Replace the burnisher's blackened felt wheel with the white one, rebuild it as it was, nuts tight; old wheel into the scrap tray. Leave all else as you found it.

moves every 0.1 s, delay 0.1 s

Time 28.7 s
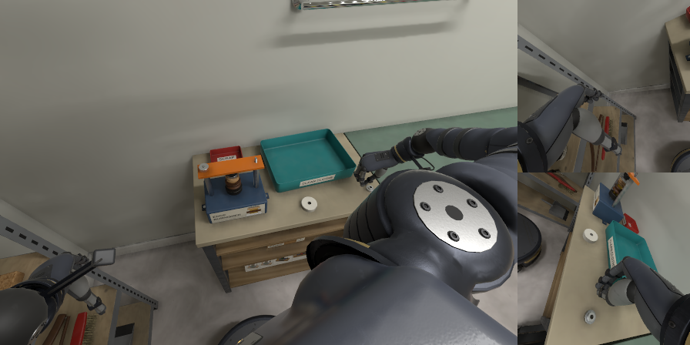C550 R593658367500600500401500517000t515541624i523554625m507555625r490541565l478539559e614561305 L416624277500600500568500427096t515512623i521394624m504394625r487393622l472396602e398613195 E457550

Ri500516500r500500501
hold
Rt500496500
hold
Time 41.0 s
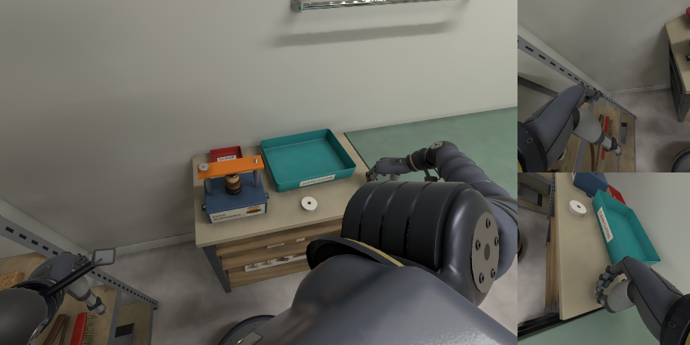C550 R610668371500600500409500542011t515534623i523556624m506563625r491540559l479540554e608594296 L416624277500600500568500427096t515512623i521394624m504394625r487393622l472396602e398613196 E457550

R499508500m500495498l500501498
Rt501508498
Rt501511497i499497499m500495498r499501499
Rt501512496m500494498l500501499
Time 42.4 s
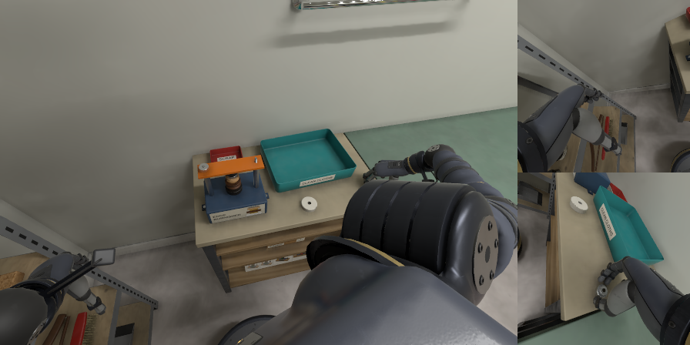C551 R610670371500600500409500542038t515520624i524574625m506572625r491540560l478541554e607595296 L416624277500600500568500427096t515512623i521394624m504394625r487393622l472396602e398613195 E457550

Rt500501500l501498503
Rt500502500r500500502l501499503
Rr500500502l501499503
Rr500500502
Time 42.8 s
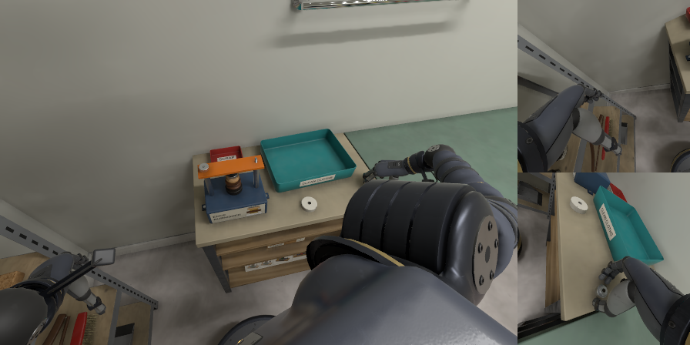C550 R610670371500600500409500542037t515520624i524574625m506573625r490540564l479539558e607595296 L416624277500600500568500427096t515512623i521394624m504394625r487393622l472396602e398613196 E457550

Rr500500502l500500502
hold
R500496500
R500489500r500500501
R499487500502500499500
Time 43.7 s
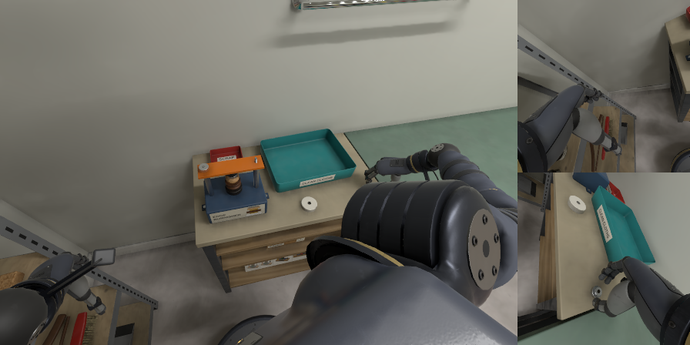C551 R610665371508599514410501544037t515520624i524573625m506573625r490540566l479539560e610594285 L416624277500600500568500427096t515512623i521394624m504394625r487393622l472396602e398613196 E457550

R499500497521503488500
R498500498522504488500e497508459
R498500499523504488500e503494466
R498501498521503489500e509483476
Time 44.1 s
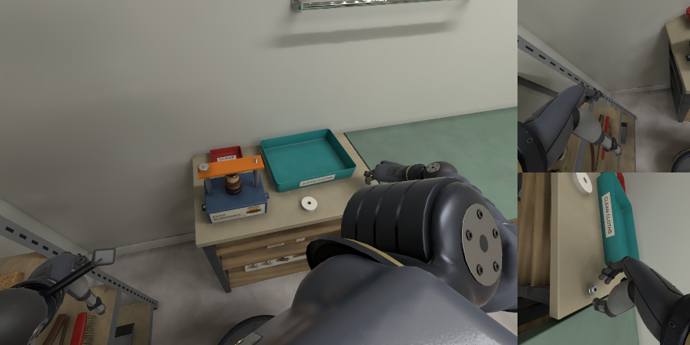C550 R610665372527586544413501550037t515520624i524573625m506573625r490540566l479539560e610596268 L416624277500600500568500427096t515512623i521394624m504394625r487393622l472396602e398613196 E457550

R499501498517503491500e509482485
R500501499513503493500e505488492
R500500500509502495500e502494496
R500500500505501498500e501498498
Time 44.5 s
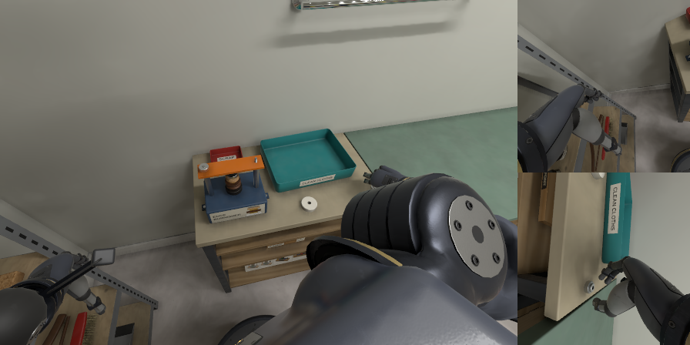C550 R610665372537572559415500553037t515520624i524573625m506573625r490540566l479539560e613590263 L416624277500600500568500427096t515512623i521394624m504394625r487393622l472396602e398613196 E457550

R500500500502500499500
hold
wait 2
Rt500499501i500501501
Rt499492502i498509502m500491495
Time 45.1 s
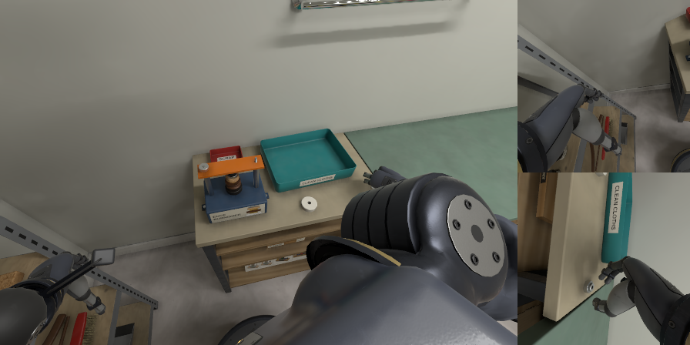C550 R610664372538570560415500553038t515520624i524574625m506573625r490540566l479539560e613590263 L416624277500600500568500427096t515512623i521394624m504394625r487393622l472396602e398613196 E457550

Rt499481501i495521501m499475477
Rt500473499i495527499m500474462
Rt501475497i494523496m501481458
Ri495512497m501493474
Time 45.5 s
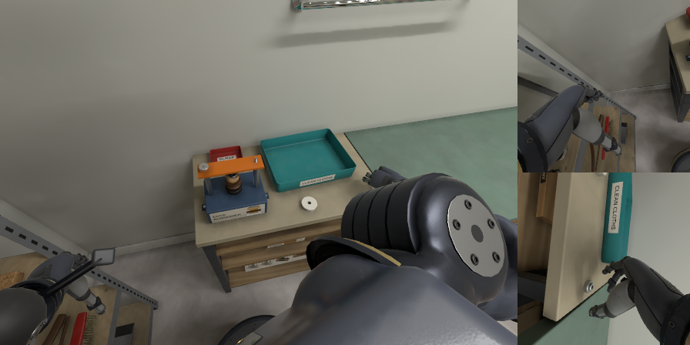C550 R610664372538570560415500553063t515495625i519602625m506545588r490540566l479539560e613590263 L416624277500600500568500427096t515512623i521394624m504394625r487393622l472396602e398613196 E457550

Rt500493498m500499488
Rm500500495
hold
Rt500510501i500495501
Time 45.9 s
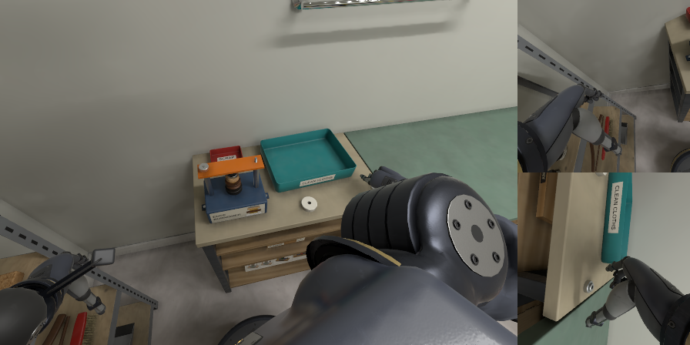C550 R610664372538570560415500553071t515488623i515605624m506543575r490540566l479539560e613590263 L416624277500600500568500427096t515512623i521394624m504394625r487393622l472396602e398613196 E457550

Rt500517502i500488502
Rt500516501i500488501
Rt500513500i500487500
Rt500512500i500489500
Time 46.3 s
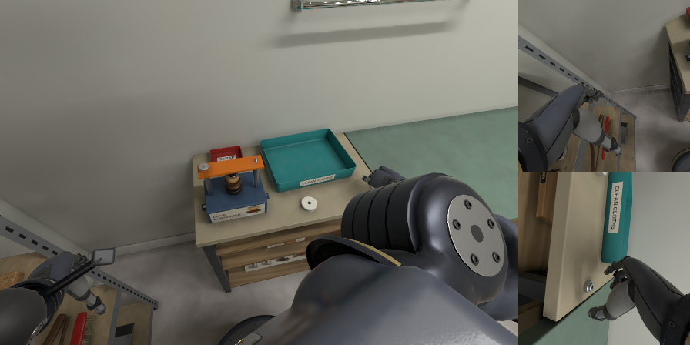C550 R610664372538570560415500553046t515506624i515591626m506543575r490540566l479539560e613590263 L416624277500600500568500427096t515512623i521394624m504394625r487393622l472396602e398613196 E457550

Rt500513500i500489500
Rt500506500i500488500
Rt500503500i500496500
Rt500502500i500495500
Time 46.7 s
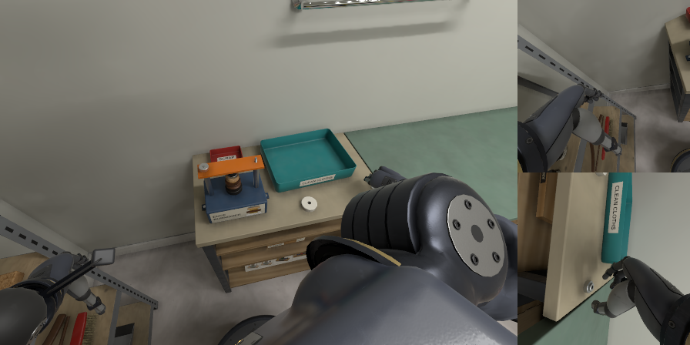C550 R610664372538570560415500553030t515516624i515578626m506543575r490540566l479539560e613590263 L416624277500600500568500427096t515512623i521394624m504394625r487393622l472396602e398613196 E457550

hold
Rt500505499i500493499m500500499
Rt502524495i503474494m500500497r500501498l500501498
Rt501509499i501490499m500500499r500500499l500500499
R500503500t499495501i499507501m500500501r500500501l501500500
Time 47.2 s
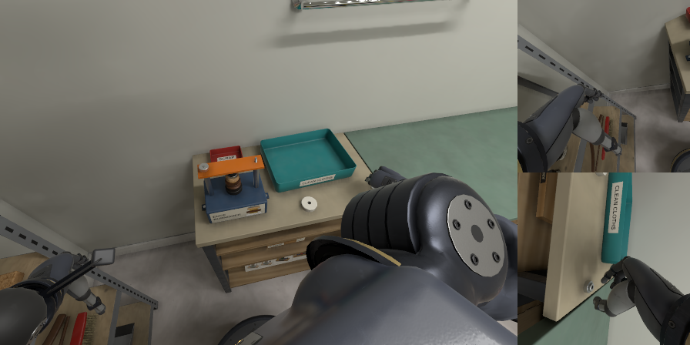C550 R610664372538570560415500553004t516532622i517559623m506543573r490540565l478539558e613590263 L416624277500600500568500427096t515512623i521394624m504394625r487393622l472396602e398613196 E457550

R501506500i498516503r500500501e498504501
Rl500500501
hold
hold
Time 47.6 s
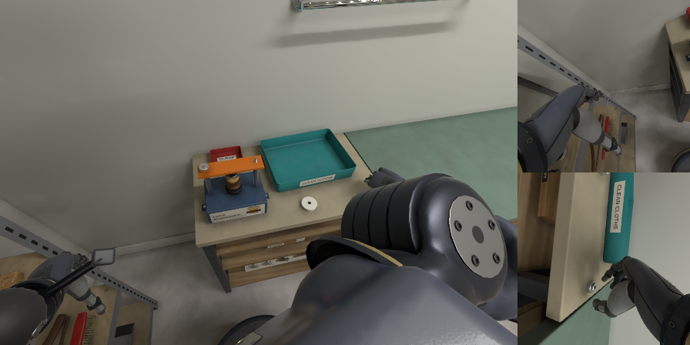C550 R610666372538570560415500553026t514518624i515575625m506543574r490540566l478539560e613591263 L416624277500600500568500427096t515512623i521394624m504394625r487393622l472396602e398613196 E457550

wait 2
R500501500
R499507500e498504502
R499512500e497507503
R500512500e497507503
R500509500e497505502
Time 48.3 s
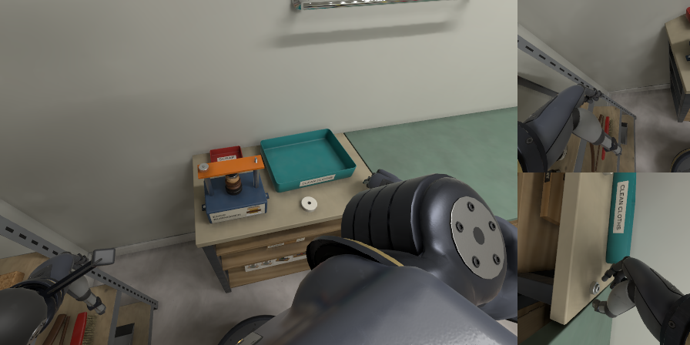C550 R610669372538570560415500553026t514518624i515575625m506543574r490540566l478539560e612592264 L416624277500600500568500427096t515512623i521394624m504394625r487393622l472396602e398613196 E457550

Re498503501
hold
hold
hold
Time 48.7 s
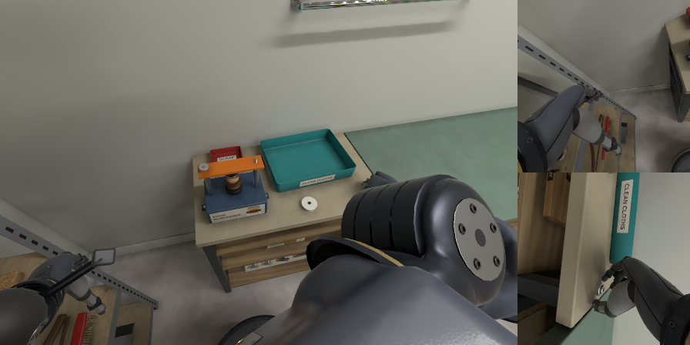C550 R610671372538570560415500553026t514518624i515575625m506543574r490540566l478539560e611594265 L416624277500600500568500427096t515512623i521394624m504394625r487393622l472396602e398613196 E457550

Rt501506500i500495500
hold
Rt501506500i500494500
Rt500505500i500494500
R500501500t500505500i500494500
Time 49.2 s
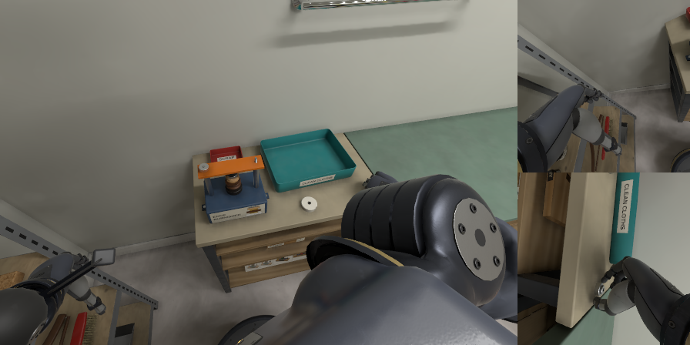C550 R610671372538570560415500553017t515524624i515570626m506543574r490540566l478539560e611594265 L416624277500600500568500427096t515512623i521394624m504394625r487393622l472396602e398613196 E457550

Ri500494500
Rt500505500i500493500
Rt501502500i501493500
Rt501504499i501494498
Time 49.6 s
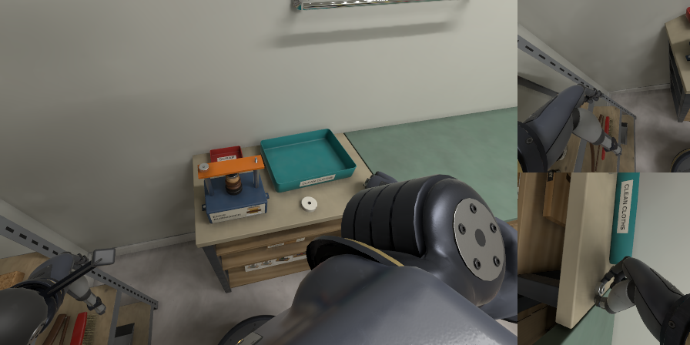C550 R610671372538570560415500553013t514527625i515566627m506543574r490540566l478539560e611594265 L416624277500600500568500427096t515512623i521394624m504394625r487393622l472396602e398613196 E457550

Rt501508498i501491497m500500498r500500498l501500498
Rt501513496i502487495m500500497r500500497
Ri502488497l501501497
R500497500t502513497m500500497r500500497
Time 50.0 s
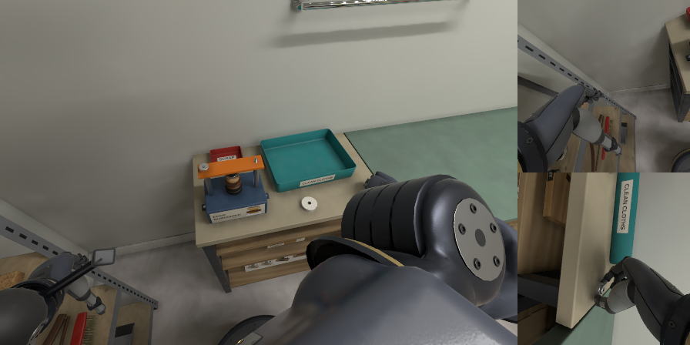C550 R610671372538570560415500553011t515528624i515565625m506543572r490540563l479539558e611594265 L416624277500600500568500427096t515512623i521394624m504394625r487393622l472396602e398613196 E457550

R500491500i502488497m500500497r500500497l501500497
R500486501500500501500t501509498i501491497m500500497l500500498
R499484500499501502500t500506499i500494499m500500497r500500497l500500498
R498487499498502504500m500500497r500501498l500501498
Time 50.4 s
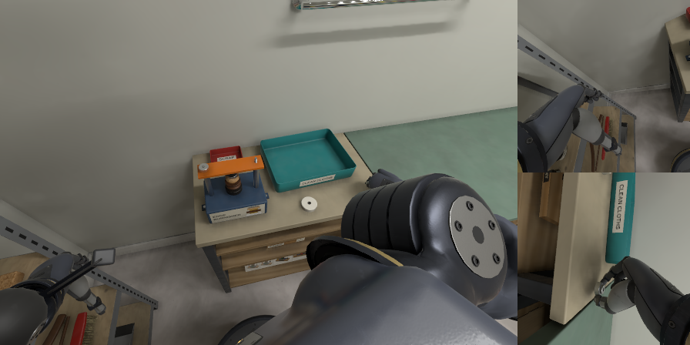C550 R610667372538571559416500554011t515528624i515565626m506543569r490540561l479540555e613591264 L416624277500600500568500427096t515512623i521394624m504394625r487393622l472396602e398613196 E457550

R498492499497504507500i501494499
R497495500495506510500i501493498r500502499
R497496500494506511500
R497497499493507513500
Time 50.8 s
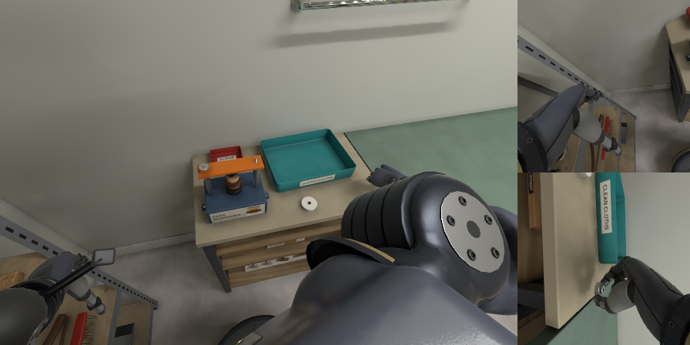C550 R609664371531580551421492560012t515527625i515565626m506544566r490542559l479541553e617582268 L416624277500600500568500427096t515512623i521394624m504394625r487393622l472396602e398613196 E457550

R498497499492509515500e505486511
R498497499492509516500
R497498499492509516500
R497499499492509516500
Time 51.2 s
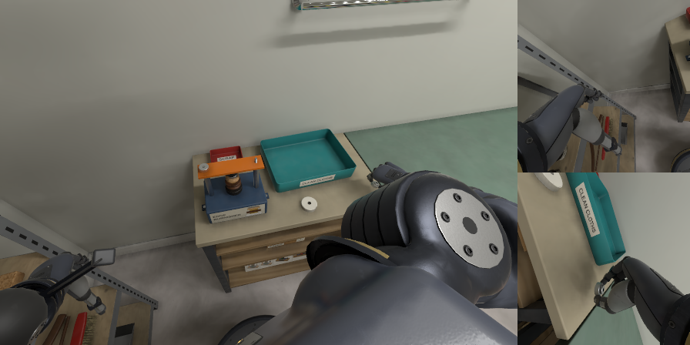C550 R607663370519590539431484571012t515527625i515565626m506544566r490542559l479541553e618578271 L416624277500600500568500427096t515512623i521394624m504394625r487393622l472396602e398613196 E457550

R498499499491509516500e501497507
R498499499491509516500
R498499499492509516500e499504504
R498500499492509516500e498507502
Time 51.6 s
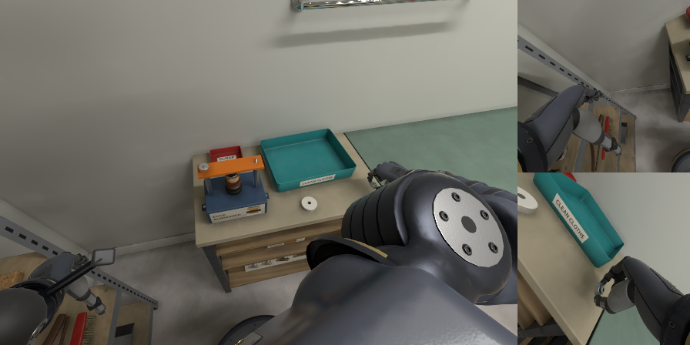C550 R605663369497597524448478583012t515527625i515565626m506544566r490542559l479541553e618577274 L416624277500600500568500427096t515512623i521394624m504394625r487393622l472396602e398613196 E457550

R499500499491509516500e497510501
R499500499491509516500
R498501499492510516500e496511501
R498501499492509516500
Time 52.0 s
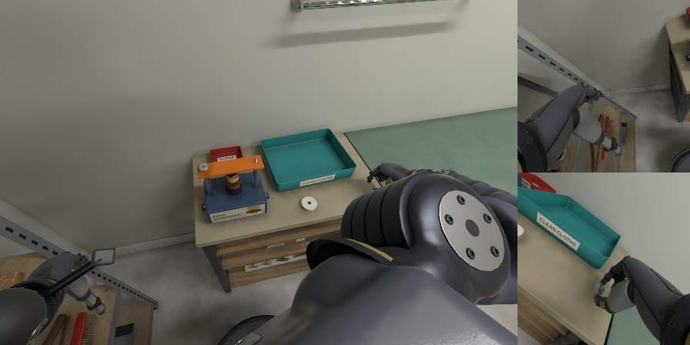C550 R604663369479597514464479591012t515527625i515565626m506544566r490542559l479541553e617580275 L416624277500600500568500427096t515512623i521394624m504394625r487393622l472396602e398613196 E457550

R499501498492509516500
R498501498491509516500e495514500
R498502498491509516500
R498503498492509516500e494515501
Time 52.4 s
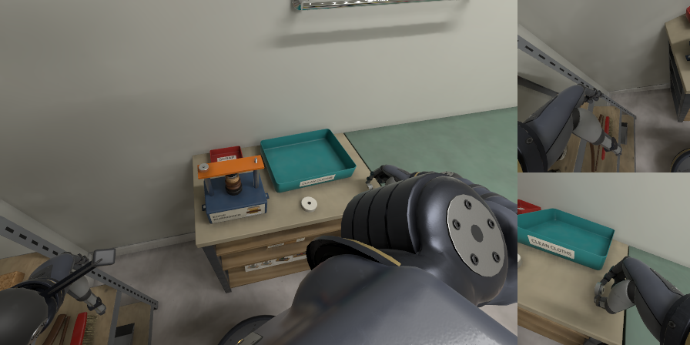C550 R602664368454589505484486598012t515527625i515565626m506544566r490542559l479541553e615587275 L416624277500600500568500427096t515512623i521394624m504394625r487393622l472396602e398613196 E457550

R498503498492509516500
R498504498492509515500e494512502
R497504498493508513500e493514501
R497506498494506511500e492514500
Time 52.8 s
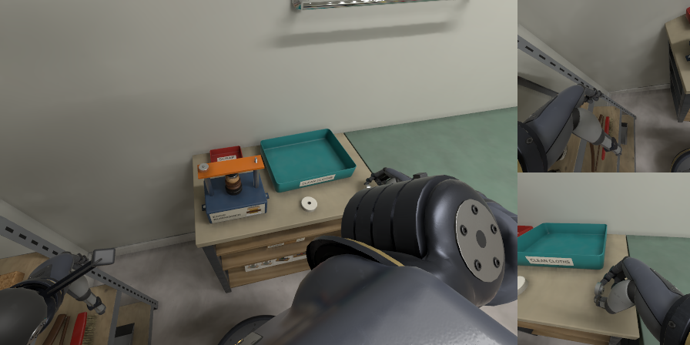C550 R601665367437578503498494600012t514527625i515565626m506544566r490542559l479541553e613591276 L416624277500600500568500427096t515512623i521394624m504394625r487393622l472396602e398613196 E457550

R498508498496504508500e494511502
R498510498498503504500e496509503
R499510499499501501500e495509502
R500507500
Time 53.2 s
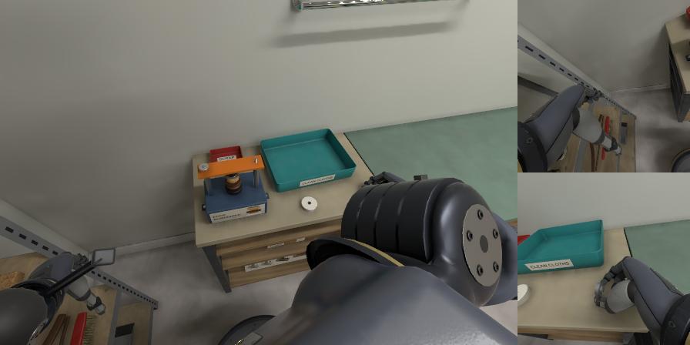C550 R599669366430571503504500600012t514527625i515565626m506544566r490542559l479541553e610596277 L416624277500600500568500427096t515512623i521394624m504394625r487393622l472396602e398613196 E457550

R500503500500500500500
hold
hold
hold
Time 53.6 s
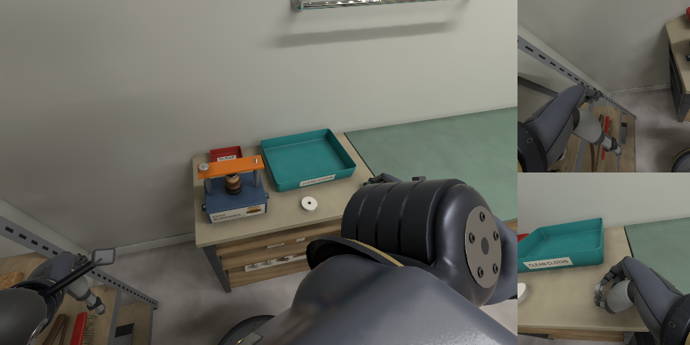C550 R599670366430571503504500600012t514527625i515565626m506544566r490542559l479541553e609598277 L416624277500600500568500427096t515512623i521394624m504394625r487393622l472396602e398613196 E457550

Rt501504499i501497499
Rt501500500i500499500
R500499500t500498500i500501500
Rt500497500i500503500
Rt500496500i500504500
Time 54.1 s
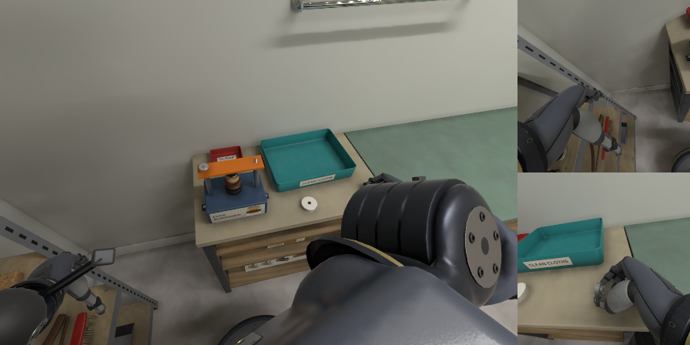C550 R599670366430571503504500600014t515526625i515566626m506543566r490542559l479541553e609598277 L416624277500600500568500427096t515512623i521394624m504394625r487393622l472396602e398613196 E457550

Rt500493500i500508500m500500502r500500502l500500502
Ri500508500m500501503r500498503l500500503
Rm500500506r500498504
Rm500500505r500498503l500500503
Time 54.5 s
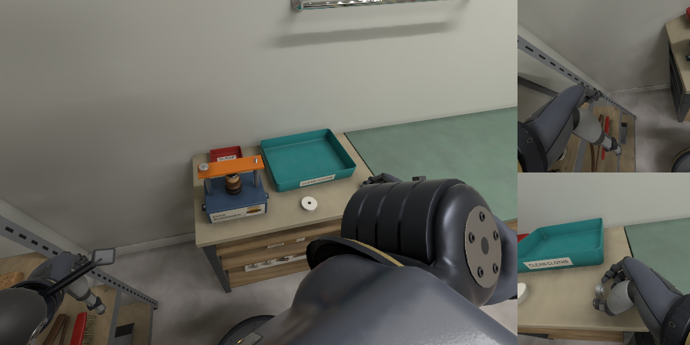C550 R599670366430571503504500600025t515519625i515574626m506544569r490541561l479540555e609598277 L416624277500600500568500427096t515512623i521394624m504394625r487393622l472396602e398613196 E457550

Rm500500504r500499503
Rm500500502
Rr500500502l500499501
R500500500500500498500m500500501
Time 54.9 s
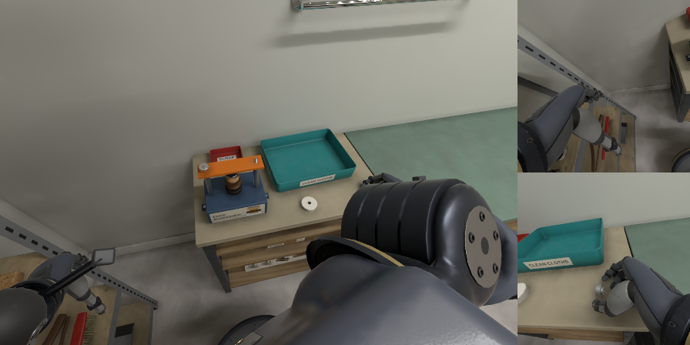C550 R599670366430571503504500600027t515518625i515576626m506544574r491539565l479540558e609598277 L416624277500600500568500427096t515512623i521394624m504394625r487393622l472396602e398613196 E457550

R499499500500500494500l500499501
R498498500499500488500i500499500r500501501
R497498500499500482500l500500501
R497498500499500479500
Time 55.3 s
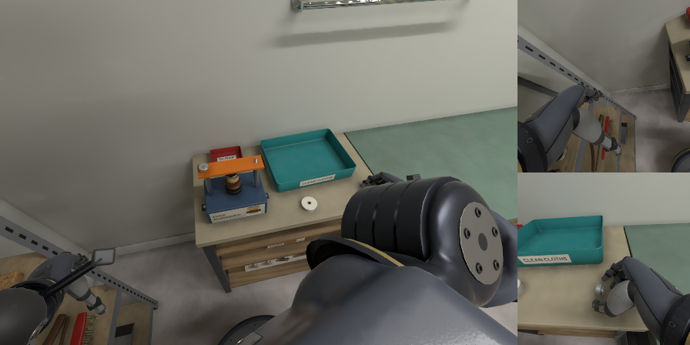C550 R599670366440580502504500600027t515518625i515576626m506544574r491540566l478539559e611595275 L416624277500600500568500427096t515512623i521394624m504394625r487393622l472396602e398613196 E457550

R496498500499500478500
R496498500499500480500
R497498501500500483500
R498498502500500485500
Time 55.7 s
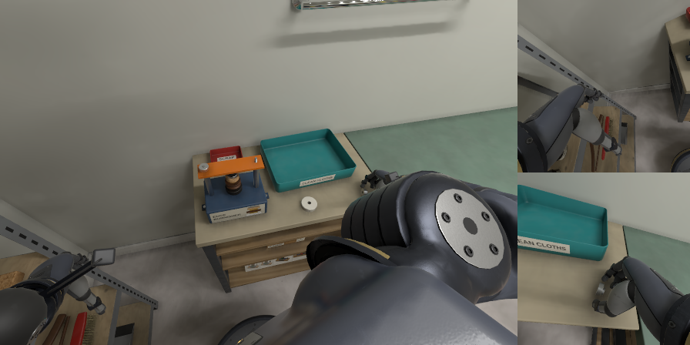C550 R599669366470595501504500600026t515518625i515575626m506544574r491540566l478539559e619572282 L416624277500600500568500427096t515512623i521394624m504394625r487393622l472396602e398613196 E457550

R498498502500500487500
R497499500500500489500e485452560 Le500500499
R497500500500500490500
R497501499499500490500
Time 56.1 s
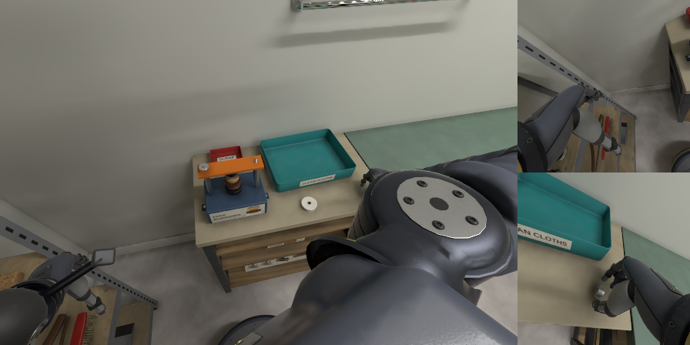C551 R598669366487599501504499600026t515518625i515575626m506544574r491540566l478539559e614552306 L416624277500600500568500427096t515512623i521394624m504394625r488393622l472396602e398613195 E457550

R498501499499500490500
R498501499500500486500
R497500500500500482500
R498500499499500484500e484493522
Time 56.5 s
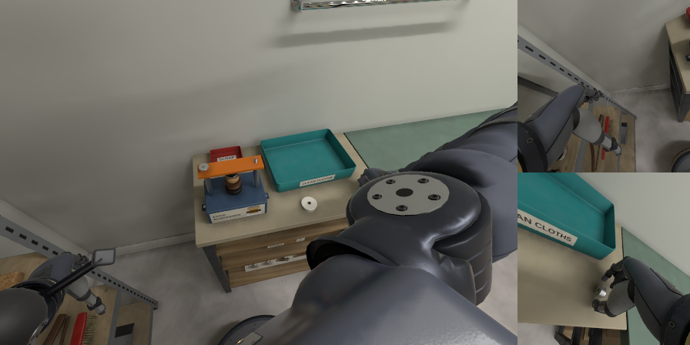C550 R597669366504600501504499600026t515518625i515575626m506544574r491540566l478539559e608548316 L416624277500600500568500427096t515512623i521394624m504394625r487393622l472396602e398613196 E457550

R500500499499500491500e484495521
R500502499499500497500
hold
hold
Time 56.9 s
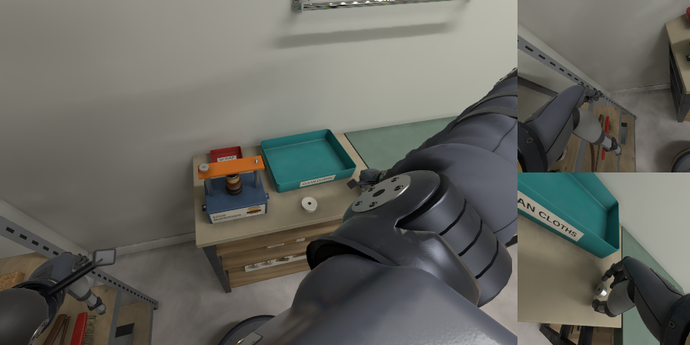C551 R597670366515599499504500600026t515518625i515575626m506544574r491540566l478539559e603546323 L416624277500600500568500427096t515512623i521394624m504394625r487393622l472396602e398613195 E457550

R501499499
hold
hold
hold
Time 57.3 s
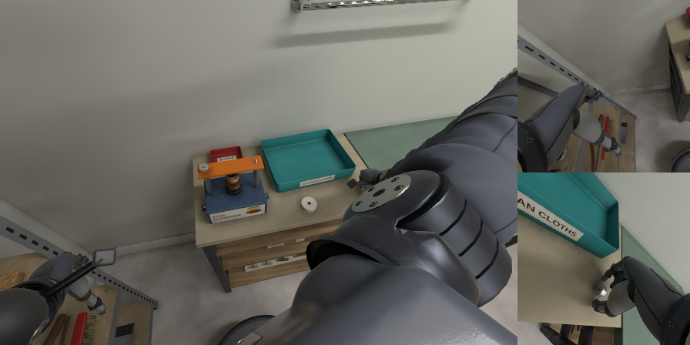C550 R597670366515599499504500600026t515518625i515575626m506544574r491540566l478539559e603546323 L416624277500600500568500427096t515512623i521394624m504394625r487393622l472396602e398613195 E457550

Rt501503500i500497500
Rt501506500i500494500
Rt500506500i500494500
R500499499t500505500i500494500
Rt500505500i500494500
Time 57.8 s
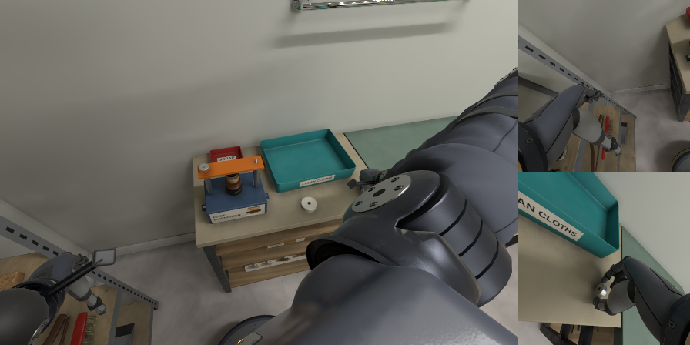C550 R597670366515599499504500600018t515524625i515569626m506544574r491540566l478539559e603546323 L416624277500600500568500427096t515512623i521394624m504394625r487393622l472396602e398613195 E457550

Rt500505500i500494500
Rt500505500i500493500
Rt500502499i500497499
Rt500506498i501493498m500500499r500500499
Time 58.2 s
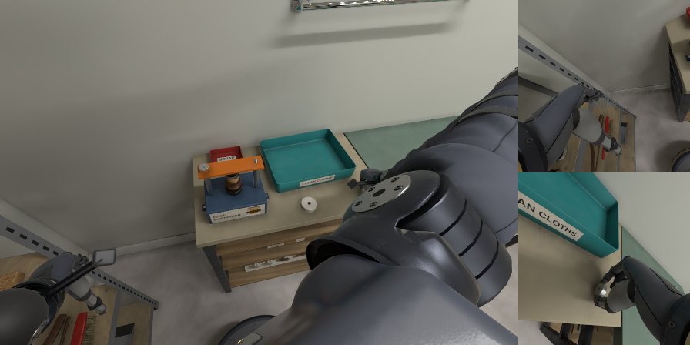C550 R597670366515599499504500600013t515526625i515565626m506544574r491540566l478539559e603546323 L416624277500600500568500427096t515512623i521394624m504394625r487393622l472396602e398613195 E457550

Rt501511497i502489496m500500497r500500497l501500497
Rt501513497i502488497
Rm500500497r499500497
Rt501513497i501489497m500500497r499500497l501500498
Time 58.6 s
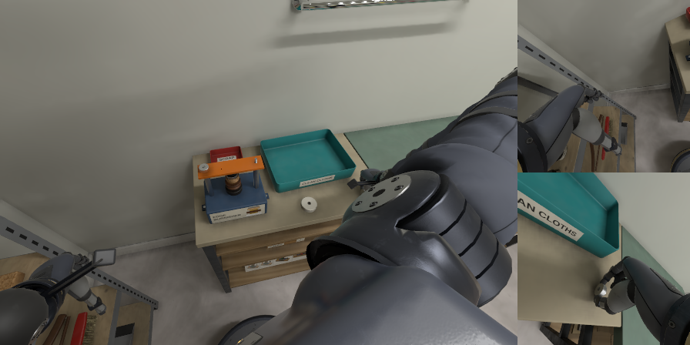C550 R597670366515599499504500600012t515527624i516564626m507544572r491540563l479539557e603546323 L416624277500600500568500427096t515512623i521394624m504394625r487393622l472396602e398613195 E457550

R500498500m500500497l500500498
R500494500i501488496m500500497r500500497l500500498e498494501
R500494500500500503500m500500497r500501497l500500498
R502497501500500508500
